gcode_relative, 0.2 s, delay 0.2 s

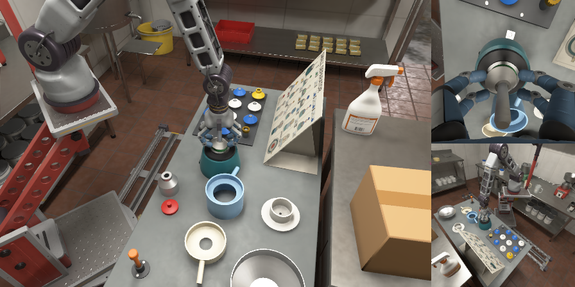R 549 -350 900, 0 0 -100, 83 -56 0, 48, tips 19 -33 132, 18 31 132, -18 31 132, -18 -32 132. Base. Camera 153 -955 1625, 37 60 -71, 83 -55 -3

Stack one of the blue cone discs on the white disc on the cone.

G91 G1 X13.9 Y15.7 Z20.6 A-0.1 B-0.1 C2.6 S60.2
